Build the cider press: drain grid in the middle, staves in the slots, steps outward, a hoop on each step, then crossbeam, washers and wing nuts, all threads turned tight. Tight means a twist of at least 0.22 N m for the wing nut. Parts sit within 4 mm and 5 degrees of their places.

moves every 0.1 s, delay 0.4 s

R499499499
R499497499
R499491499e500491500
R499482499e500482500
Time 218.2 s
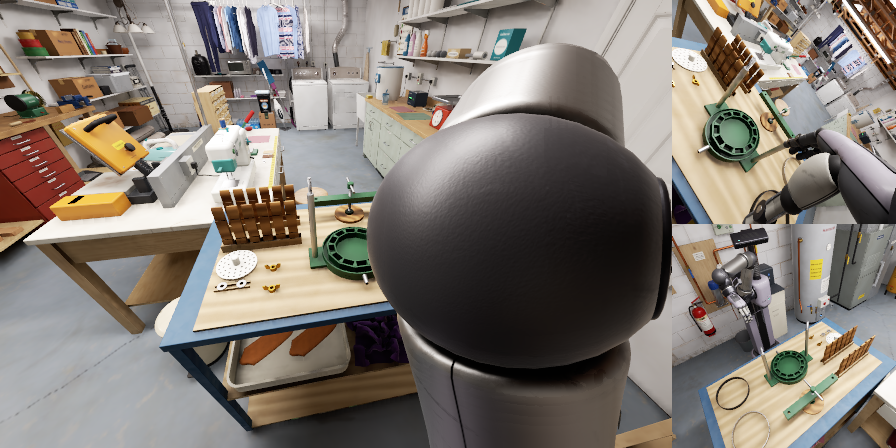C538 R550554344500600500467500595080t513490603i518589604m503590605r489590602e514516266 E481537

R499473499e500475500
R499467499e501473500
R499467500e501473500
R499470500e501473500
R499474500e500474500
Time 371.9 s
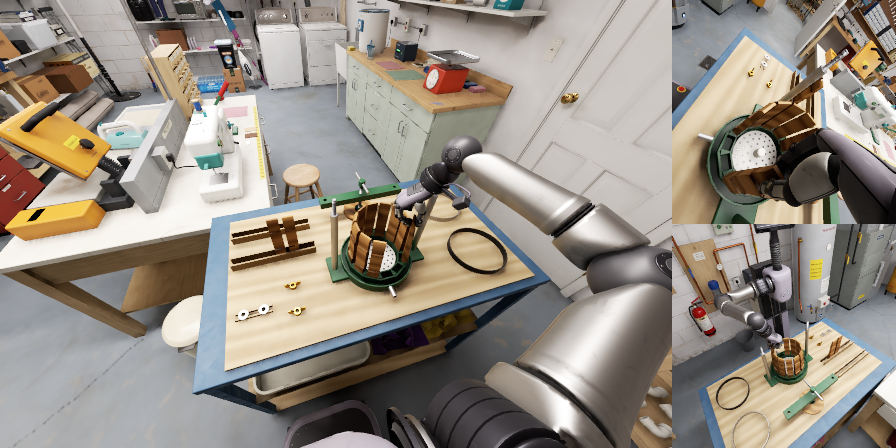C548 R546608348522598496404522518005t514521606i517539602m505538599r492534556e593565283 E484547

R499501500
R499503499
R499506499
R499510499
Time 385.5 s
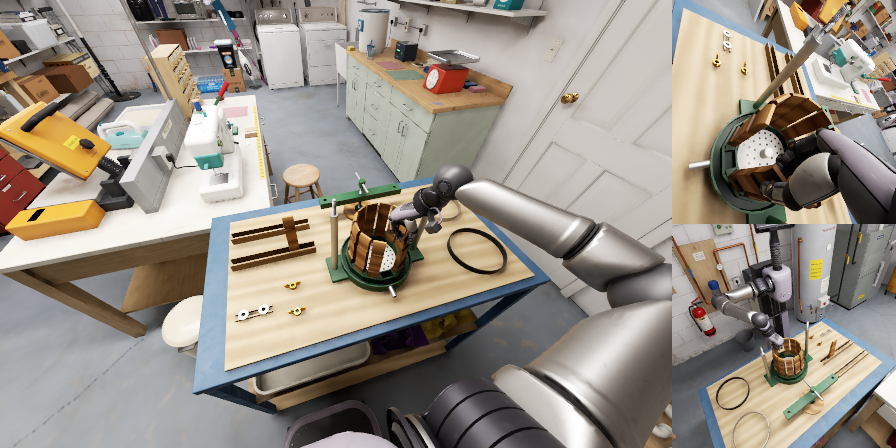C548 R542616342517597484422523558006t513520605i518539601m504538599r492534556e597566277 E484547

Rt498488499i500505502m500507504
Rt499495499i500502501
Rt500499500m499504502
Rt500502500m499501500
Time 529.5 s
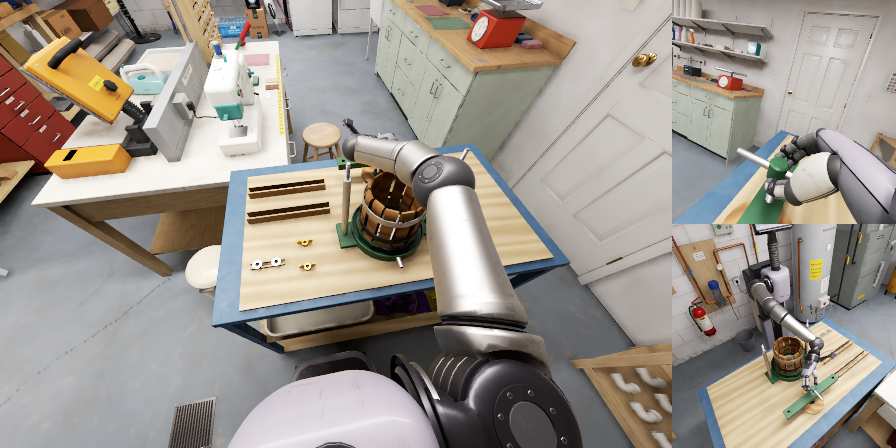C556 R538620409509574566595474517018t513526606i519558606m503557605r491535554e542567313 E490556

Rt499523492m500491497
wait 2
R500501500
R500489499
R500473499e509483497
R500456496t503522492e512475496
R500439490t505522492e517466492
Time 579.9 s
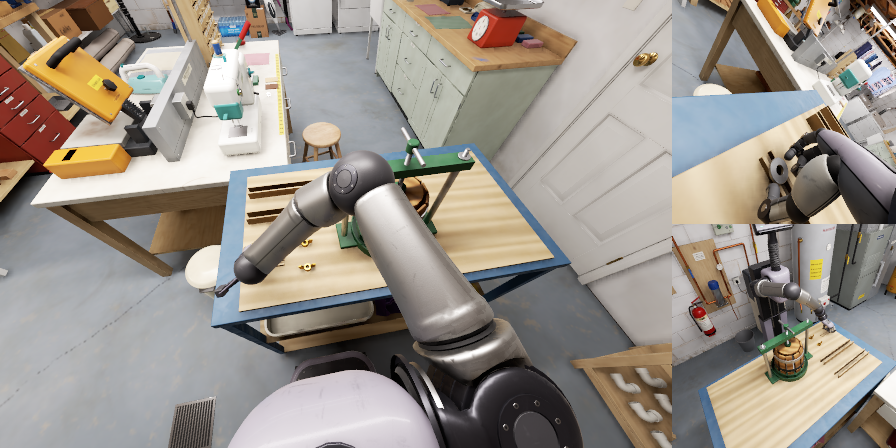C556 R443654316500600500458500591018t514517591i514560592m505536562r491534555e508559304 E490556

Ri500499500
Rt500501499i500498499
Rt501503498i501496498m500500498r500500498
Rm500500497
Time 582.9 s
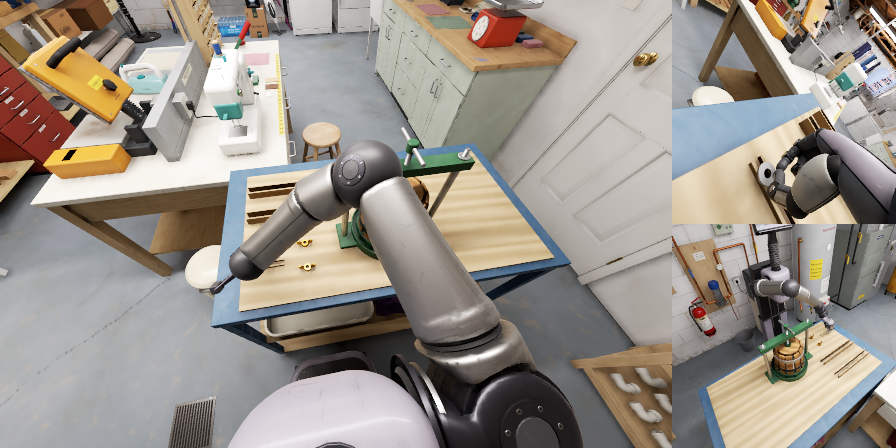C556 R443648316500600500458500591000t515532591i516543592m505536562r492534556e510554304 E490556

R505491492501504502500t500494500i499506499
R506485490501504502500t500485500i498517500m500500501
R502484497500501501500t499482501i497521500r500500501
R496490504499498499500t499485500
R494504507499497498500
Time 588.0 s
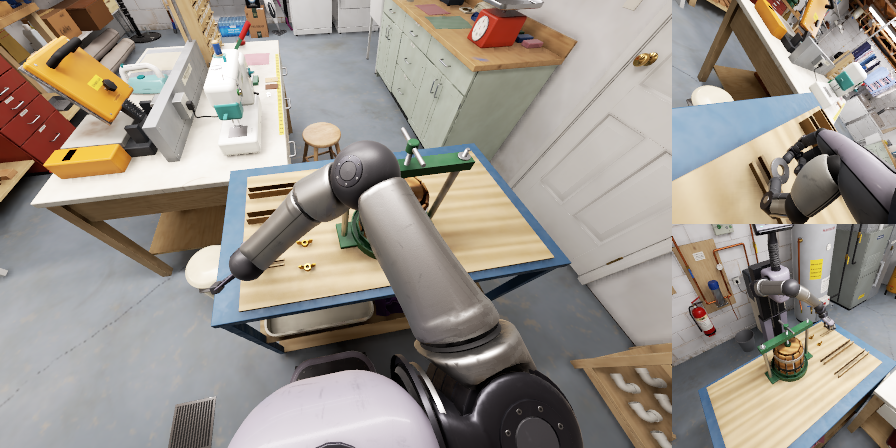C556 R443649317500600500458500591013t515521591i514556592m505537554r492535549e509554304 E490556

R532451510502499501500e542462498
R535446511503499501500
R535445512
R535444512502499501500
R534444511
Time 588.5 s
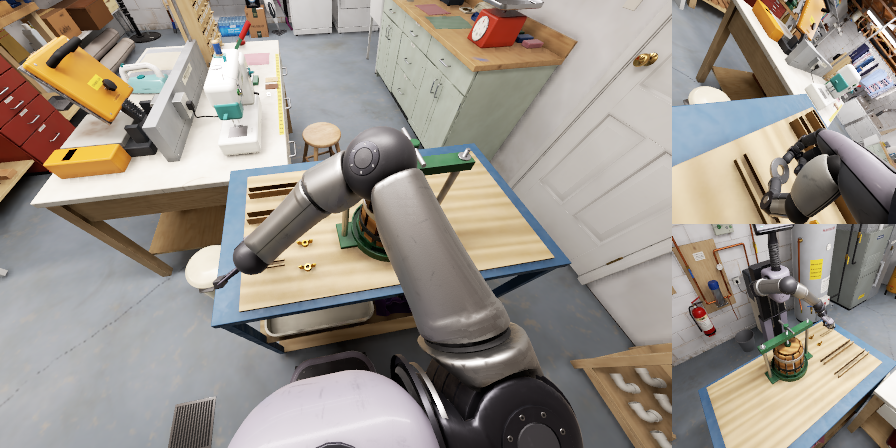C556 R449639319499600502457498590013t515521591i514556592m505537554r492535549e518544303 E490556

R534443511
R533443510e550475475
R533442510499500499500e550482475
R532443510498500499500
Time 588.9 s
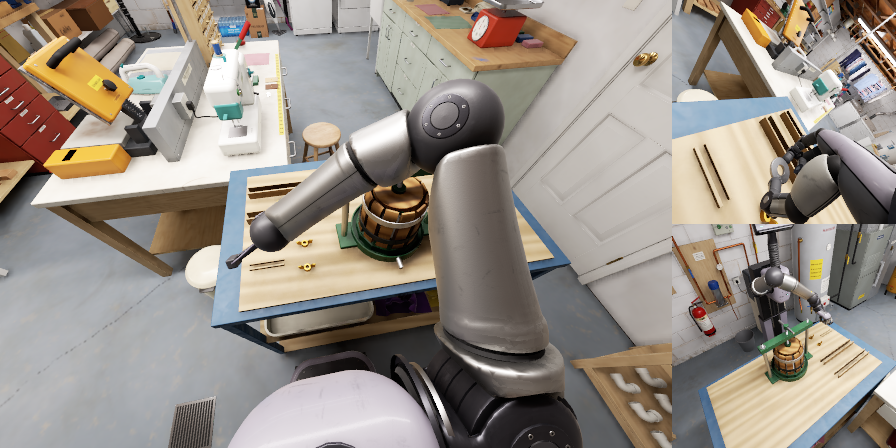C556 R461621323498600504456495590013t515521591i514556592m505537554r492535549e536531299 E490556

R534444511497501499500
R536447512497501499500
R542453515497501499500e544507482
R547461519498501499500e543514486
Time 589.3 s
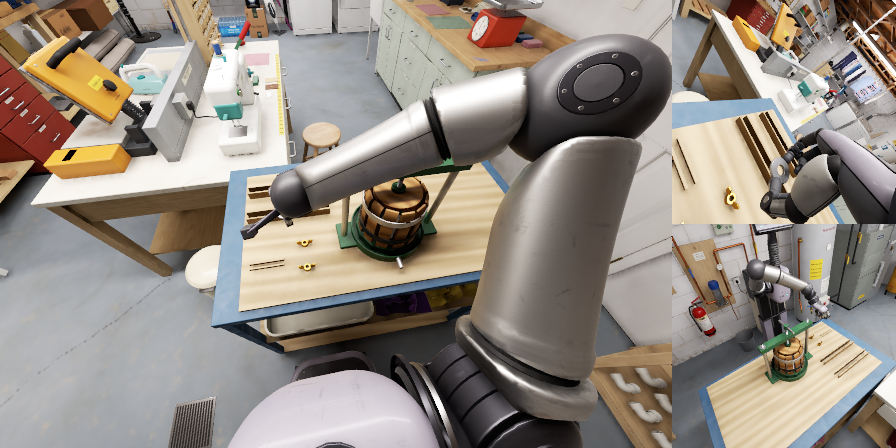C556 R473601327498600504456495590013t515521591i514556592m505537554r492535549e553524290 E490556

R552472524
R553483526499501499500
R544496522500500498500
R531505515
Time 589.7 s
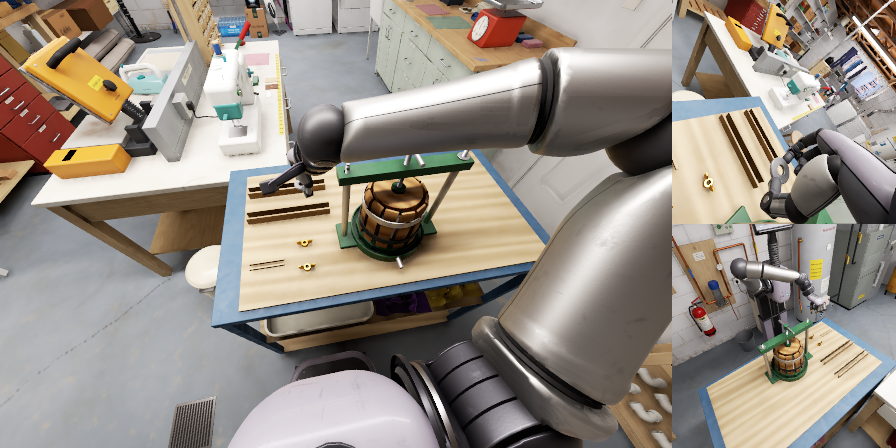C556 R486583332498600501457499590013t515521591i514556592m505537554r492535549e569525283 E490556

R515507508
R505505503
hold
hold
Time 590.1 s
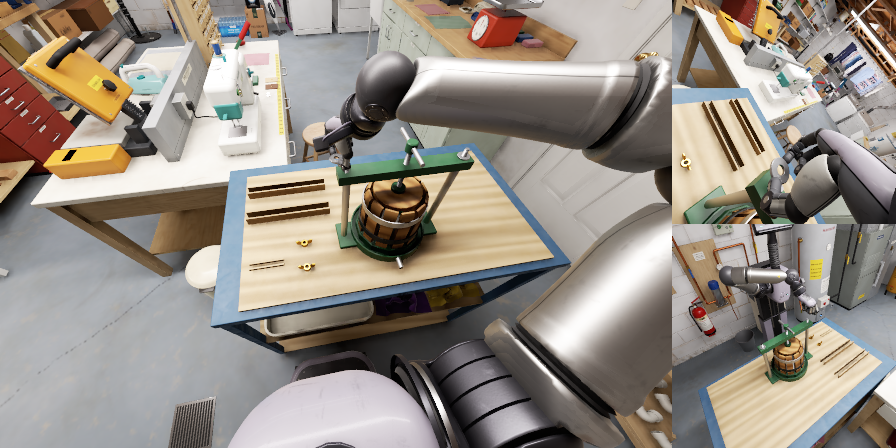C556 R503578340499600500458500591013t515521591i514556592m505537554r492535549e579531280 E490556

hold
hold
hold
R498499499t499502499i501495498r500501499
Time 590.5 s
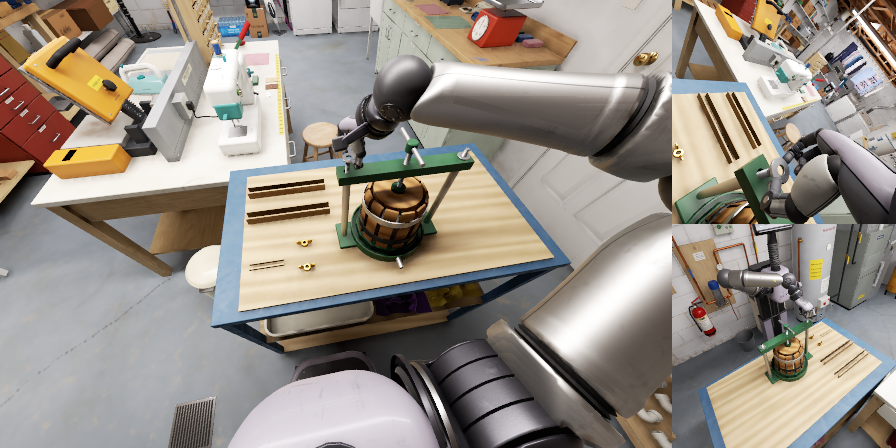C556 R506579342500600500457500591013t515521591i514556592m505537554r492535549e580532280 E490556

hold
R498499499
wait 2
R498502500
R498505500
R498507500
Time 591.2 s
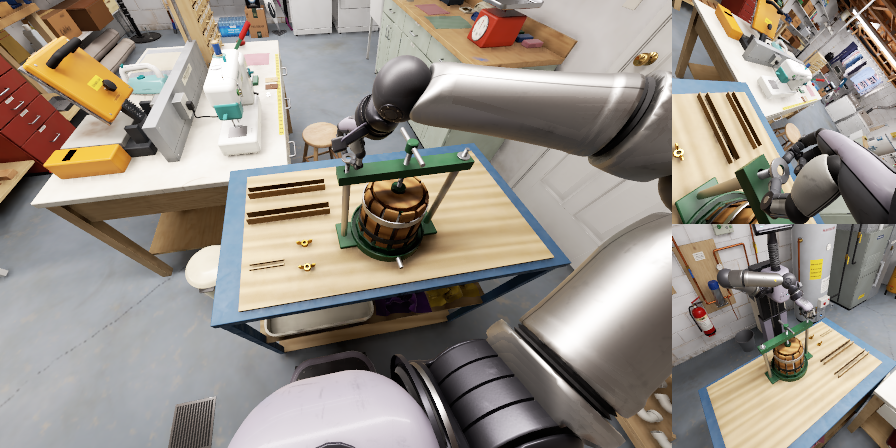C556 R506579341500600500457500591013t514521591i514556592m505537554r492536548e580532280 E490556

R499507500
R499506500
R499505499
R499505499
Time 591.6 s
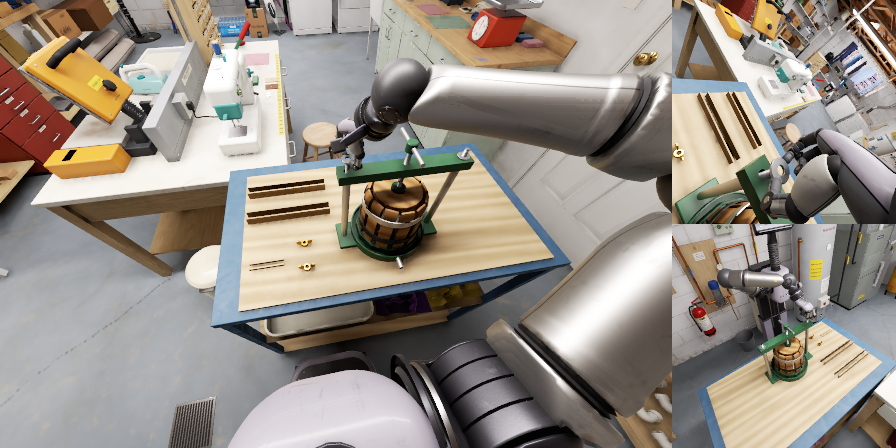C556 R506581342500600500458500591013t514521591i514556592m505537554r492536548e580532280 E490556

R499506499
R499507500e502505503
R499509500
R499509499
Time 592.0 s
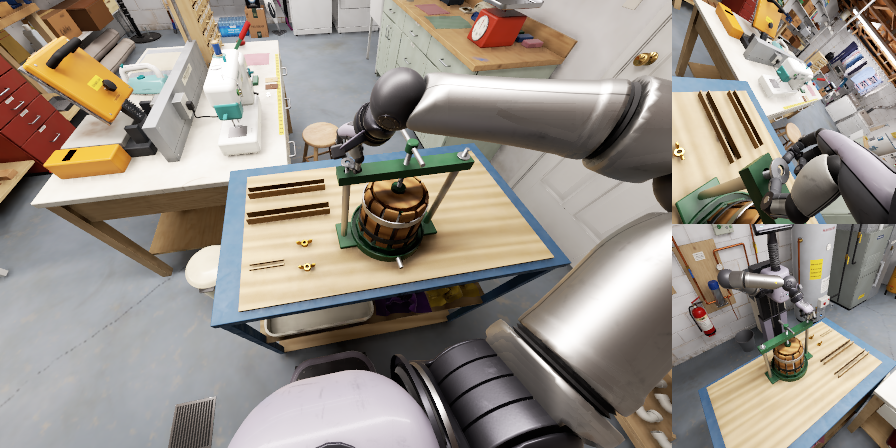C556 R506583342500600500457500591013t514521591i514556592m505537554r492536548e580532281 E490556

R499509499
R498506499
hold
hold
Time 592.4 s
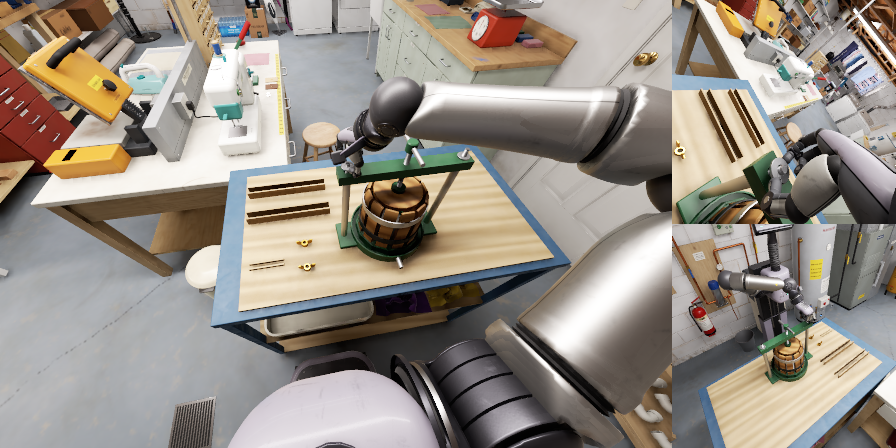C556 R506586342500600500458500591013t514521591i514556592m505537554r492536548e580533282 E490556

hold
Rt500501499i500498499
Rt501500500i500501500
Rt500498500i500502500
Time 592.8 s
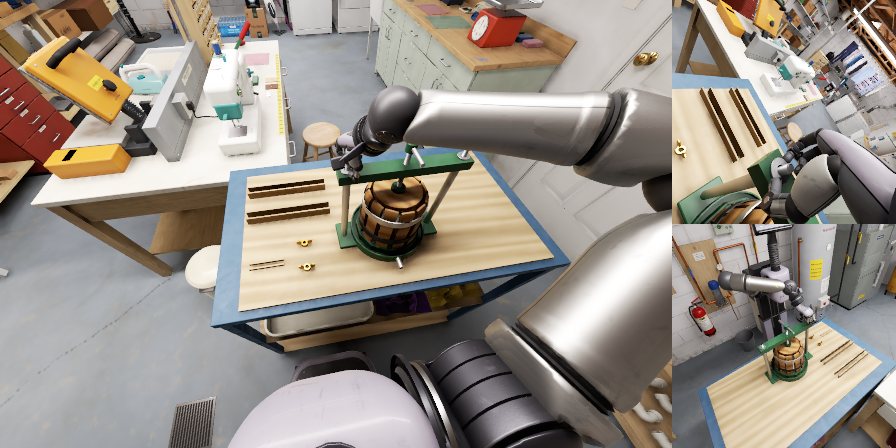C556 R506587342500600500457500591012t514521591i515555591m505537554r492536548e580534282 E490556

Rt500496500i500503500
Rt499495500i499504500
Rt499494500i499507500m500500502r500499502
Ri499508500m500499505r500499504
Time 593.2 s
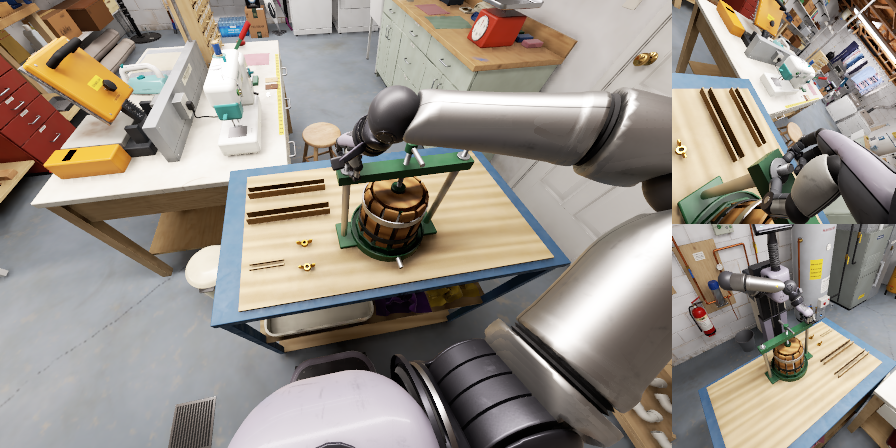C556 R506587342500600500457500591013t514521591i514557591m505537554r492536548e580534282 E490556

Rt500498500i499507500m500499506r500499504
Ri499505500m500500505r500499505
Ri500501500m500500503r500499504
Rt500501500i500498500m500500503
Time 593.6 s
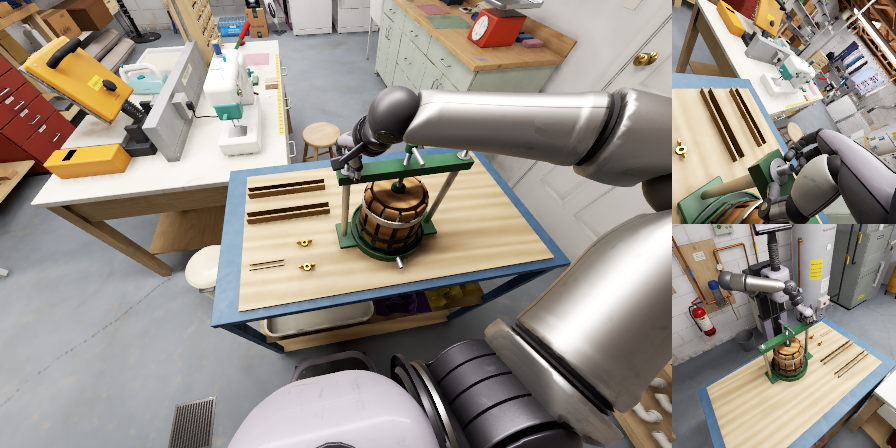C556 R506588342500600500457500591022t513515591i514562591m505537556r492535549e580534282 E490556

Rm500500503
R499500499m500500504r500500501
hold
Rt501500500
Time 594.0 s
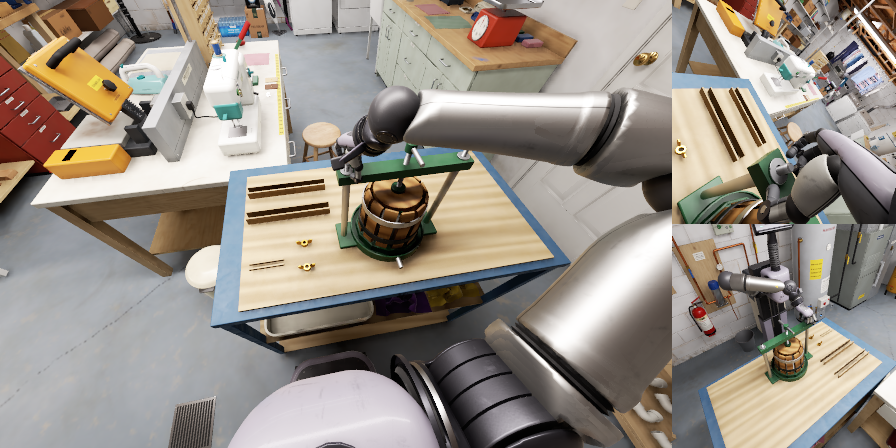C556 R506588342500600500458500591024t513514590i513566591m505536561r492534555e580534282 E490556

hold
R499496500m500500499
R499490500m500500498
R499484500
R499481499
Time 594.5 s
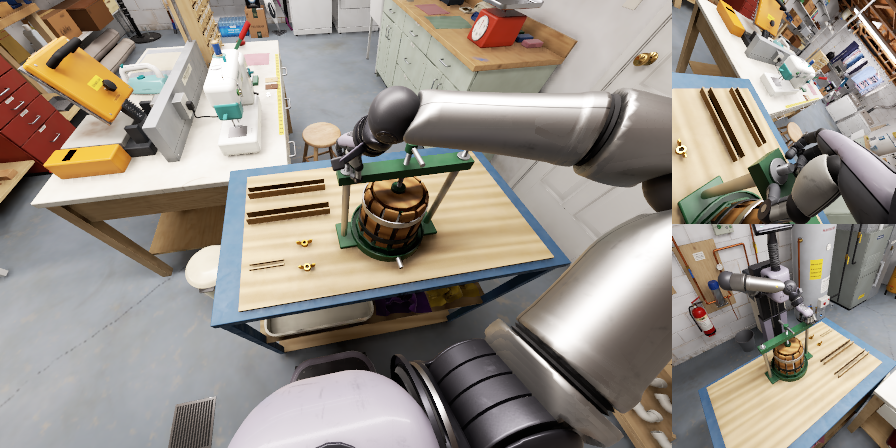C556 R506588342500600500457500591022t513515590i513564591m505536564r492534555e580534282 E490556

R499484499
R499490499t499500500
hold
hold
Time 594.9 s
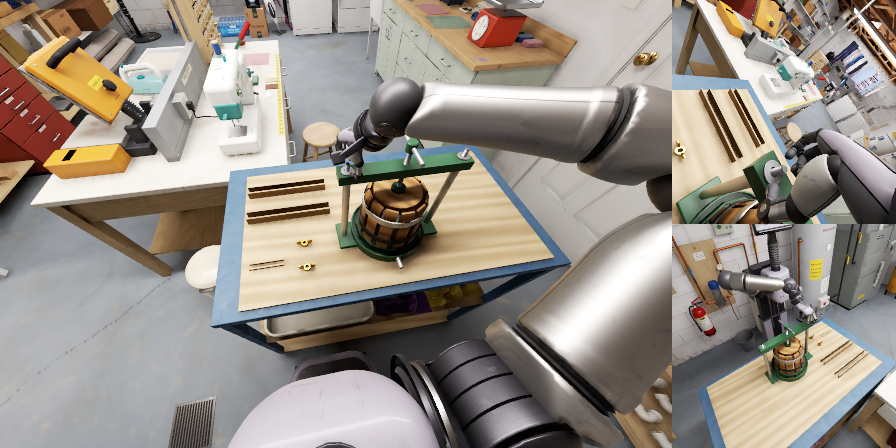C556 R506583342500600500457500590023t514515590i513564591m505536563r492534555e580533281 E490556

hold
hold
Rt500498503i499502505
Rt501492510i499510511
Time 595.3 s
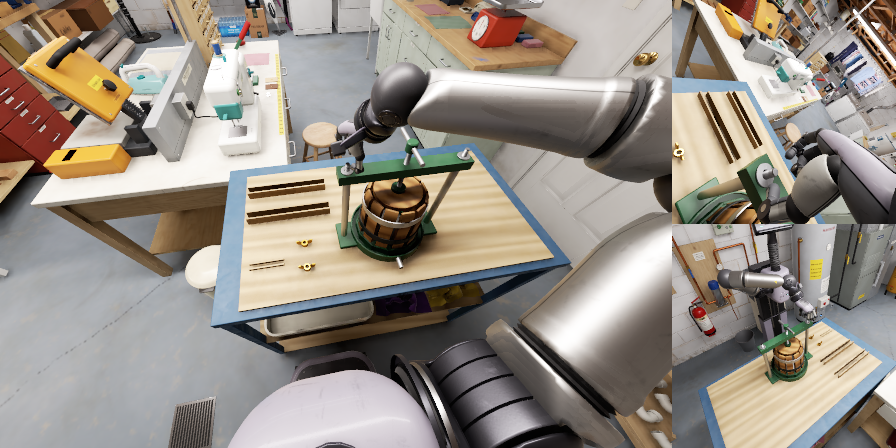C556 R506581342500600500457500591022t513515590i513564591m505536563r492534555e580532281 E490556

Rt502483514i499519513
Rt501478510i500521508
Rt500482504i501514502
Rt498490499i501506499
Rt498496499
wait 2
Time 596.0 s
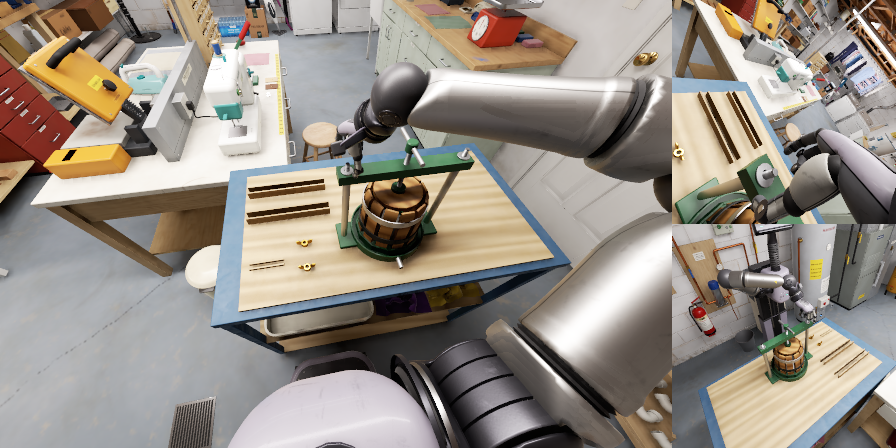C556 R506581342500600500457500591052t515496604i512586604m505536563r492534555e580532281 E490556

hold
hold
hold
hold
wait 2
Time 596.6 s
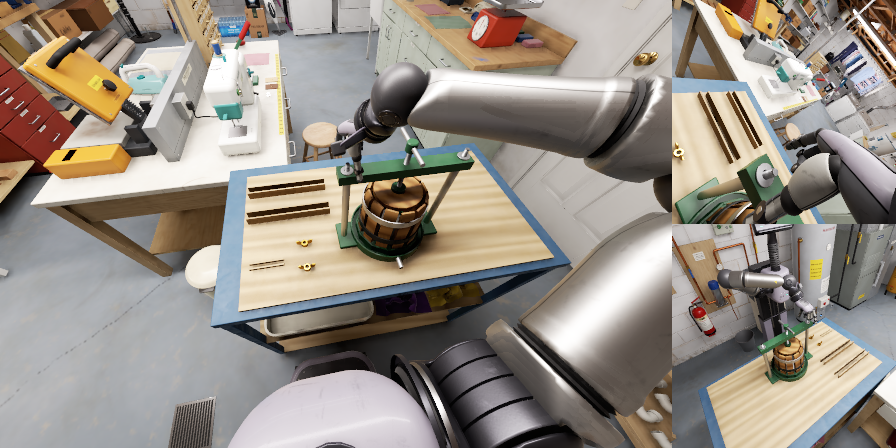C556 R506581342500600500457500591060t512490603i513589604m505536563r492534555e580532281 E490556

R488497491498503505500t500507501i500487502
R477497483497506509500t500511501i500482502
R465506477497507511500t500513501e489493504
R459519477499505509500t500512500i500488500e482492509
R460535482501501504500t500512500i500489500e475493516
R464547489503497499500t500512500i500496500e468494520
R470554495504497496500t500510500i500495500e463498525
R474557499504500495500t500503500i500496499m500500499e458503529
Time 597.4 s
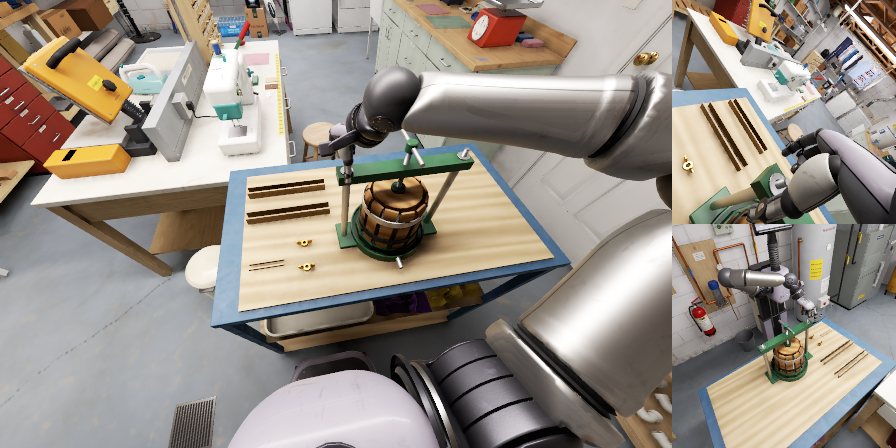C556 R498582336491600498463499593040t513501605i513572606m505536563r492534555e576530282 E490556

R476558501503504495500i500497500m500500499
R478559502502508496500t501500500i500498500
R480559503501510496500t500505499i500495499m500500499r500500499
R482559503500512497500t500501500i500499500m500500501r500499500
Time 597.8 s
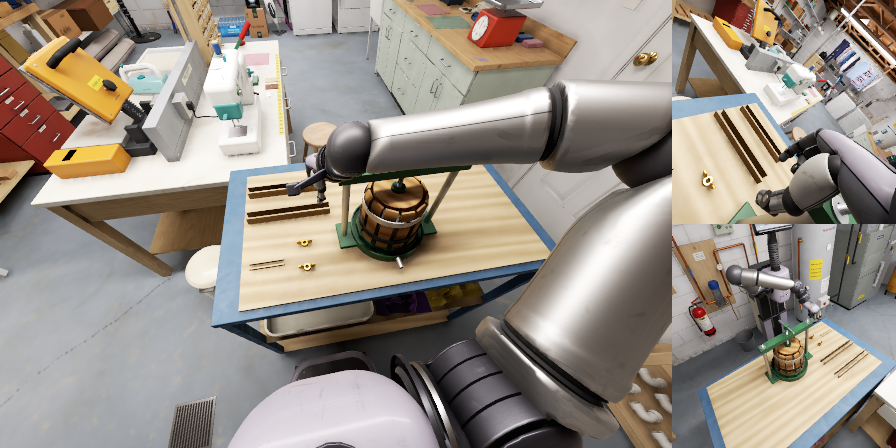C556 R486598333491600501462496592024t512514605i513564606m505536563r492534555e564528289 E490556

R485560502500512498500t500502500i500501500r500500501
R488559501500511499500r500500501
R493552500500508499500
R497542500
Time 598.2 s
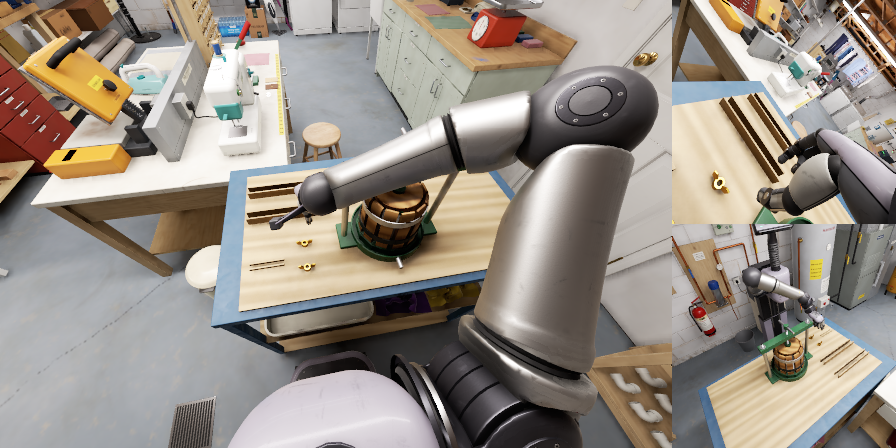C556 R479619334497600503470496595020t513515604i513560605m505536561r492534555e548535300 E490556

R499525499
hold
R500502499
hold
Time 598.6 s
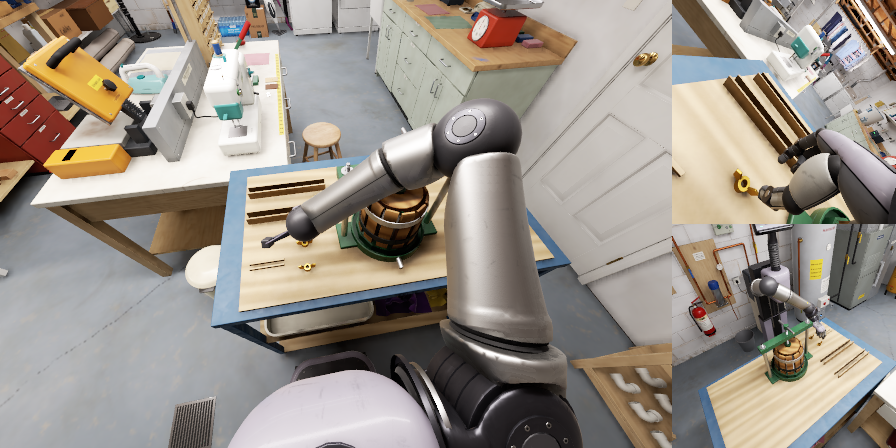C556 R476640335500600503482497598020t513516604i513562605m505536563r492534556e537546307 E490556

hold
hold
hold
hold
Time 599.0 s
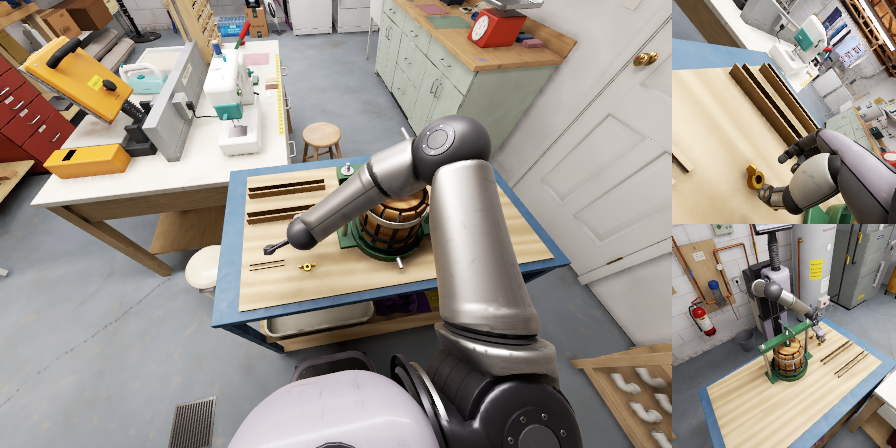C556 R476643335499600503482497598020t513516604i513562605m505536563r492534556e536549308 E490556

R500499500
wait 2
R500509498501501500500
R499519497e497519506
R499525497e496523507
R499523498500501500500e494518505
R500514499e496511503
Re497505501
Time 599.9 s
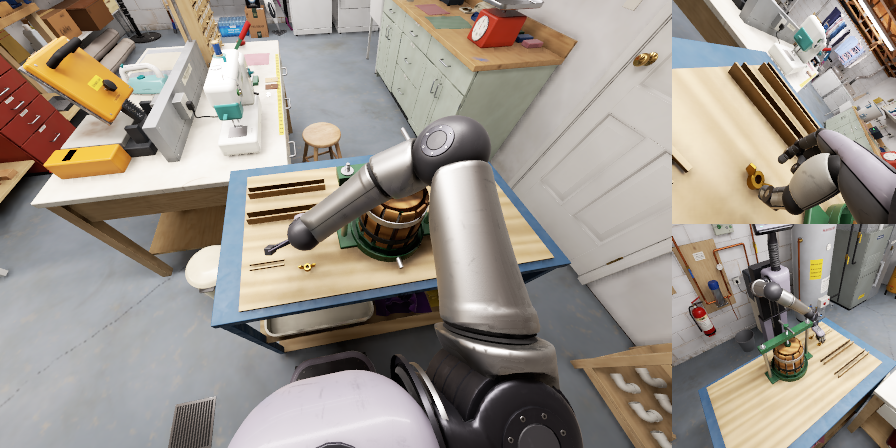C556 R476646335499600504483496598020t513516604i513562605m505536563r492534556e535551309 E490556

hold
hold
hold
Rt500505500i500496500
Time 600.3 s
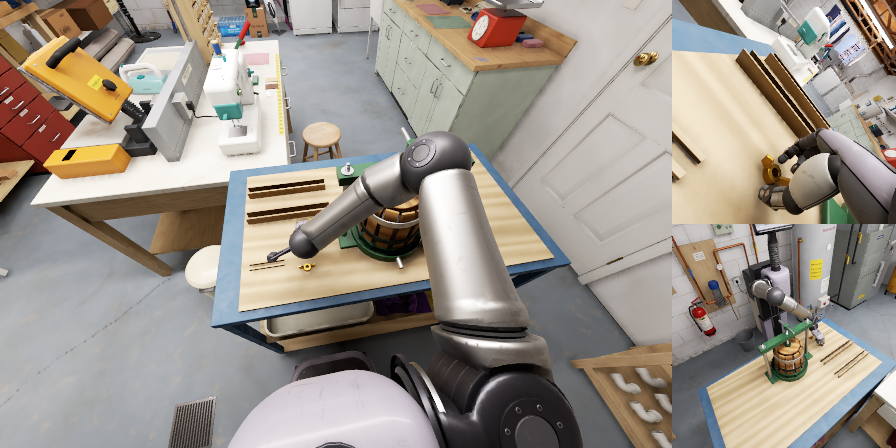C556 R476652334500600504484496599020t513516604i513562605m505536563r492534556e534556310 E490556

hold
Rt500505500i500495500
Rt500504500i500495500
Rt500504500
Rt500504500i500495500
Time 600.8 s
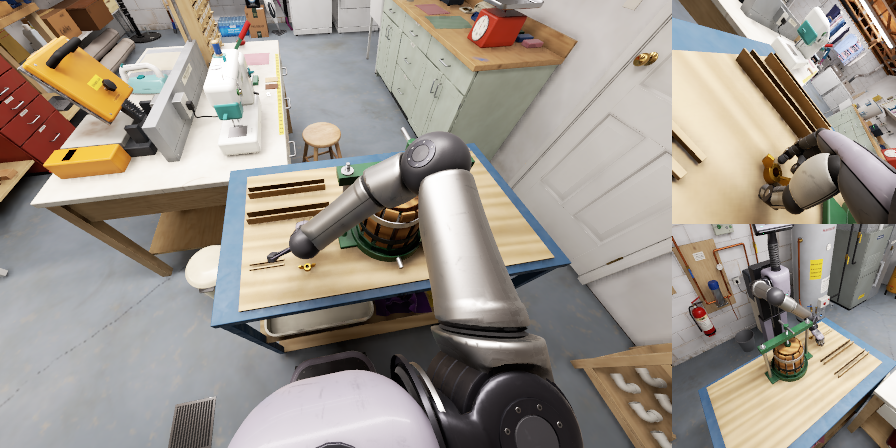C556 R476652334500600504484496599016t513519605i513560605m505536563r492534556e534556310 E490556

Rt500504500i500495500
Rt499500500i500499500
Rt500504499i500495499m500500499r500500499
Rt500508497i501492497m500500497r500500497
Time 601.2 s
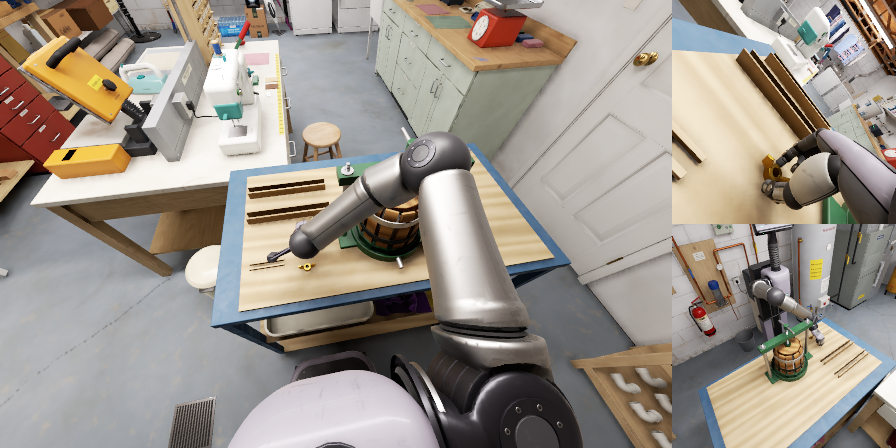C556 R476652334499600504484496599010t513523605i513555605m505536563r492534556e534556310 E490556

hold
Rt501510497i502491497m500500497
Rt501508498i501493498m500500497r500500498
Rt501505499i500496499r500500498
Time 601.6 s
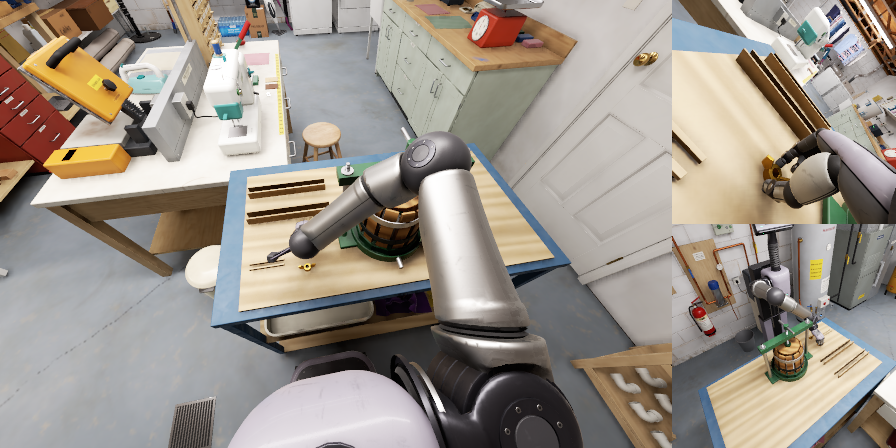C556 R476652334500600504484496599008t513524604i513553605m505537561r492534554e534556310 E490556

Rm500500497r500500498
Rr500501498
R500498499m500500499
R500488499
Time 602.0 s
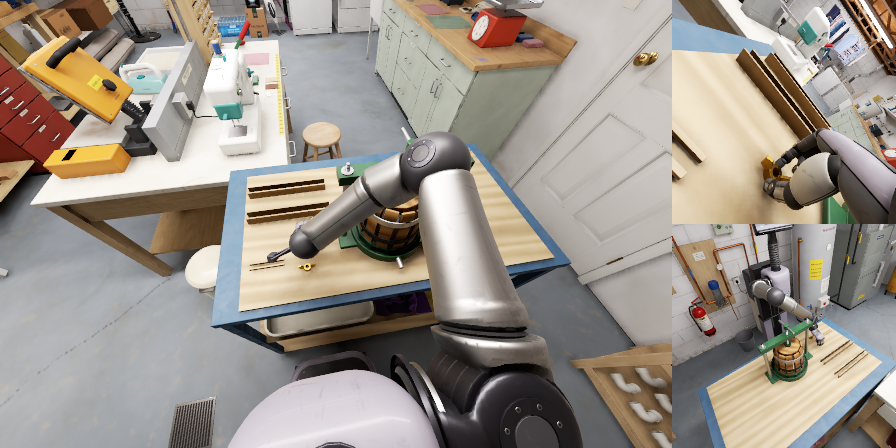C556 R476652334500600504484496599008t512524604i513553605m505537558r492534552e534556310 E490556

R501476498
R505463495500503501500
R512455489500506501500
R519448484500509502500
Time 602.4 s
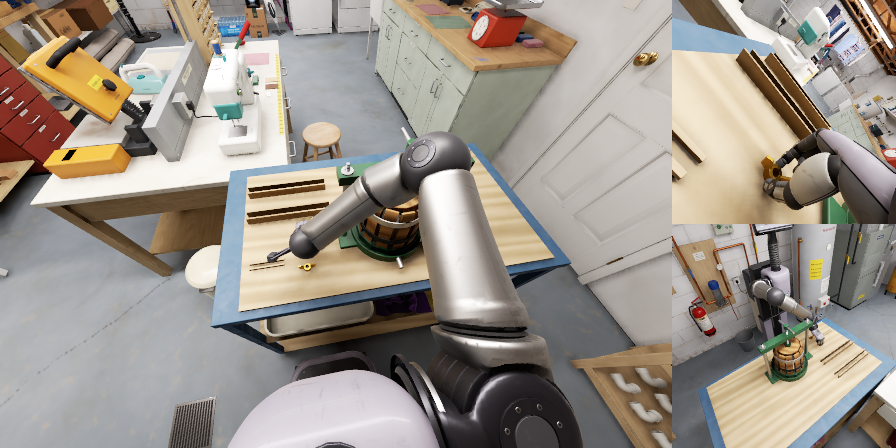C556 R476651334500600504484496599008t512524604i513554605m506537556r492535550e534555310 E490556

R524444482500509502500
R528443482500509503500
R529442483500509502500t501507499i501494499
R531443484500509502500i501493499e545471468
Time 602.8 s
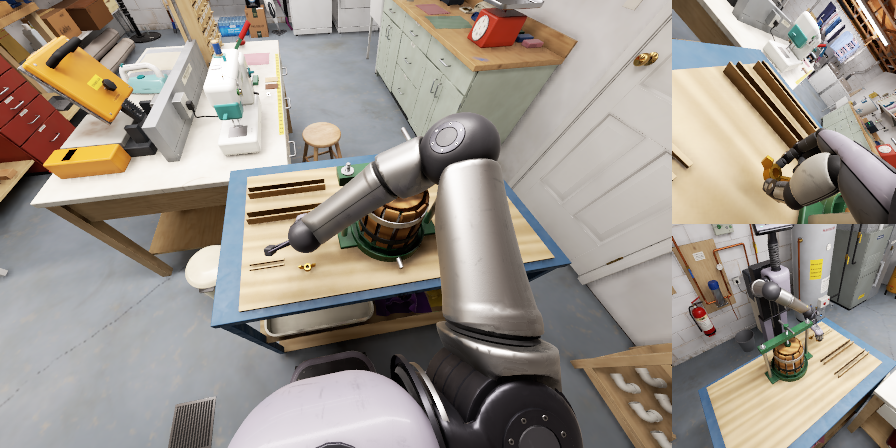C556 R479637331498600504490496599008t512524604i513554605m506537556r492535550e540544306 E490556

R531443486500509502500t501508498i501492498m500501499r500501499e547476465
R533443489500509502500t501509498i501491497m500501498r500501498e548482463
R534443492500509502500e547487461
R535444496500509501500m500500498r500501498e546493461
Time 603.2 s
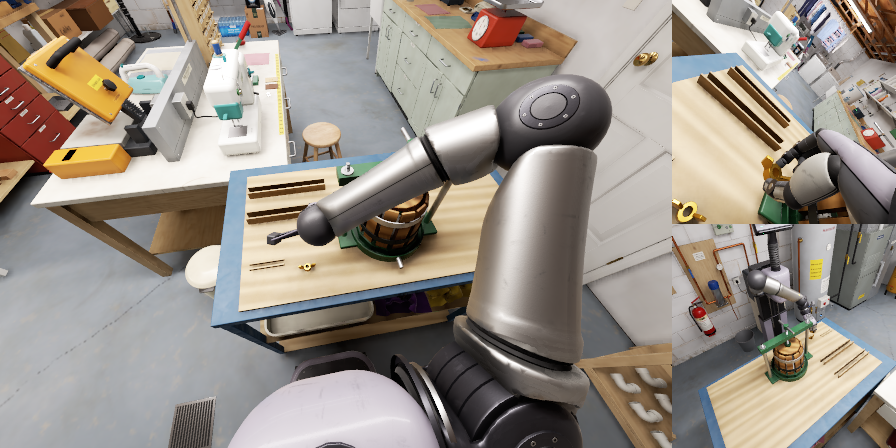C556 R489617326495600504501496600008t513525604i513554605m506537556r492535550e554532297 E490556

R536445500500510501500e543500463
R538447505500510501500e542511470
R540449510500510501500e540523481
R542452515500510500500e535528488
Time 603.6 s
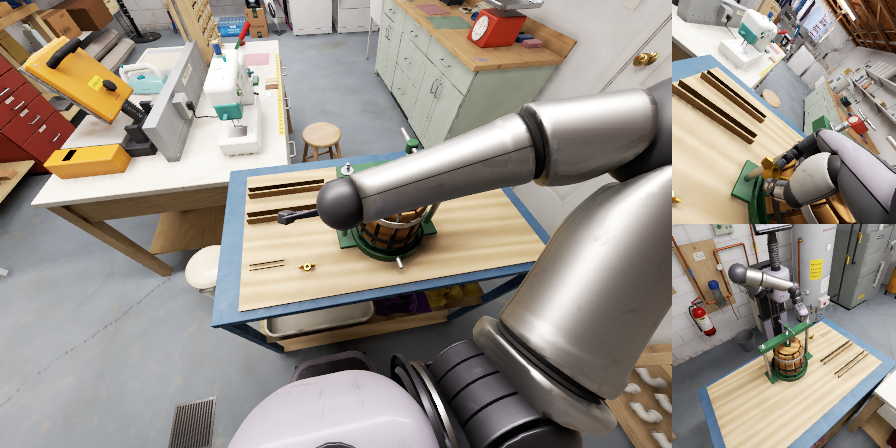C556 R501598323493600505511495599008t512524604i513553605m506538554r492536548e570527284 E490556

R544455519500510499500e528527492
R545459523500509499500e521523493
R546463525499508499500e517518493
R549470528499507499500e514515493
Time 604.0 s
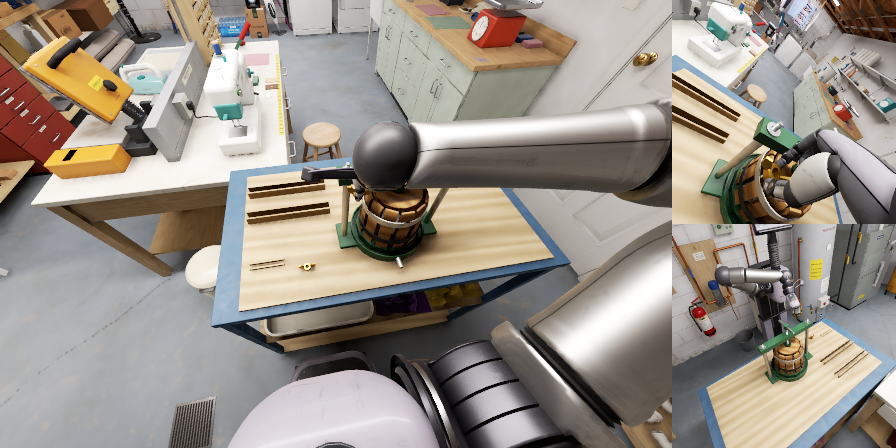C556 R515580326492599506523496597008t512524604i513553605m506537553r492536547e585533275 E490556

R551476530499506498500e511513494
R554485531499505497500
R556493531
R557503528499501497500
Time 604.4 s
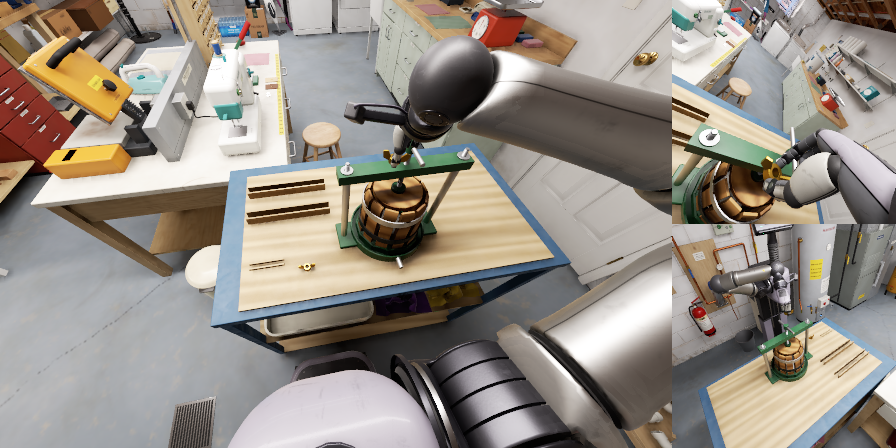C556 R534565336493600506534497594008t512524604i513553605m506537553r492536547e591540273 E490556

R557511526499499496500
R555520522499498496500
R550526519500498496500
R538528513500499497500
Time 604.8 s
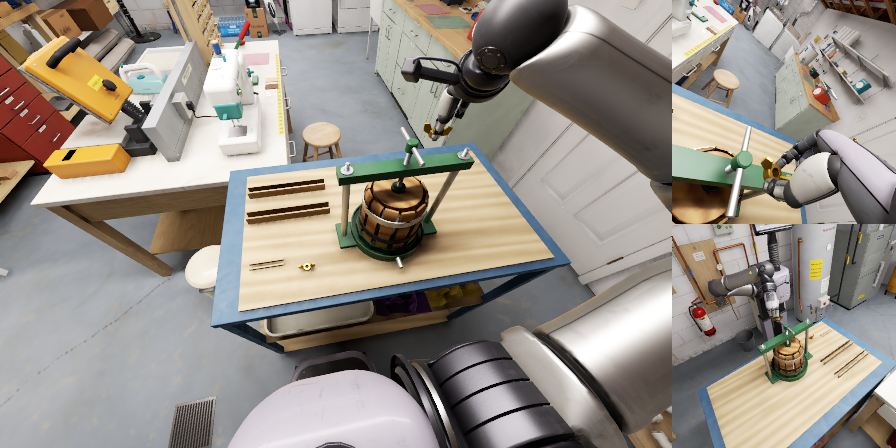C556 R551563345496600505537497593008t512524604i513553605m506537553r492536547e595545271 E490556

R524525508
R511516503500500498500
hold
hold
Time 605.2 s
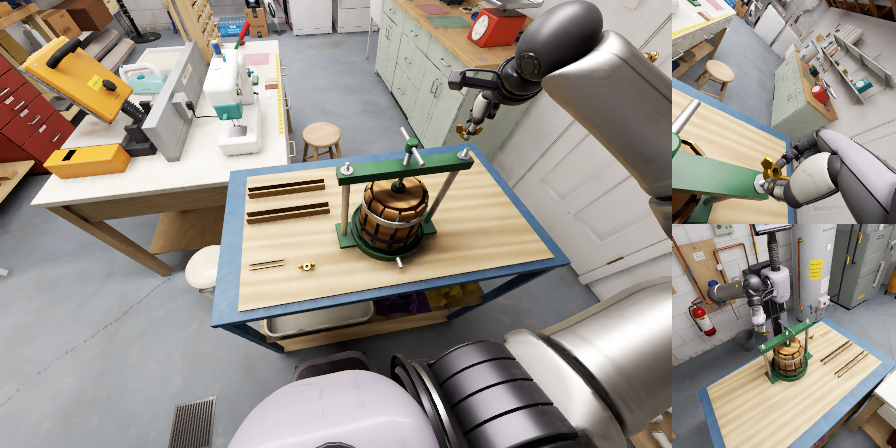C556 R569571352500600504534497594008t512524604i513553605m506537553r492536547e599553268 E490556

hold
hold
hold
R498499499
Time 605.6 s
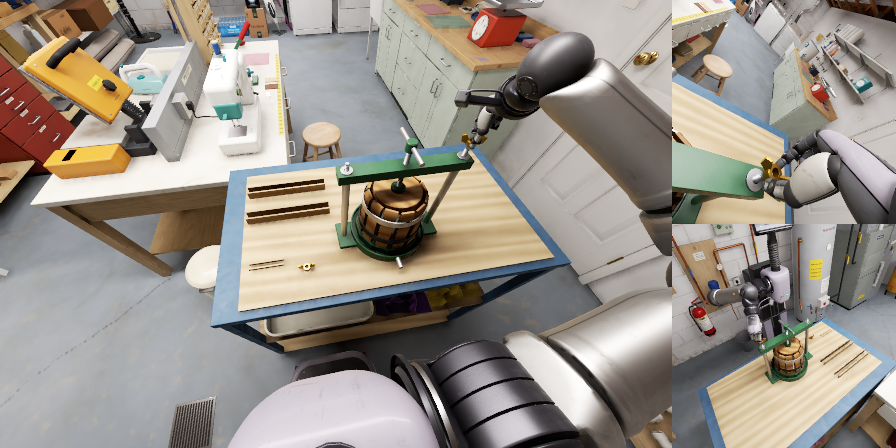C556 R572575353501600503534496594008t512524604i513553605m506537553r492536547e600556268 E490556

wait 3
R498502500
R497505500
R498506500
R498505500
R499503500
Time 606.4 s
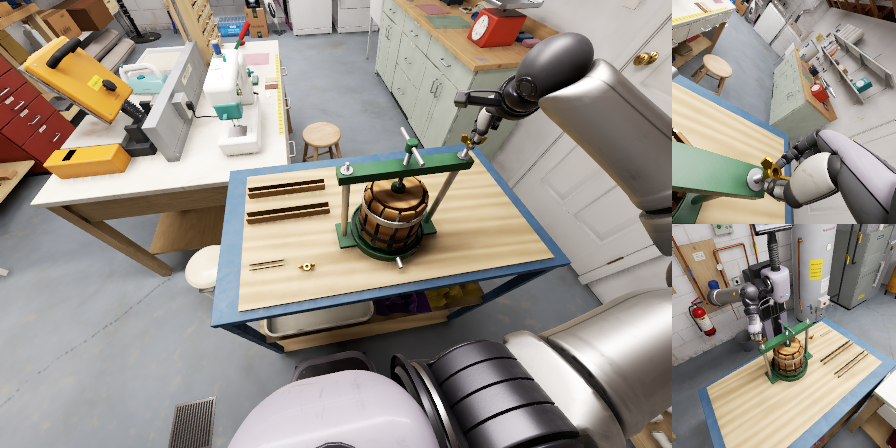C556 R572575353501600504534496594008t512524604i513553605m506537553r492536547e600556268 E490556

R499503499
R499502499
hold
hold
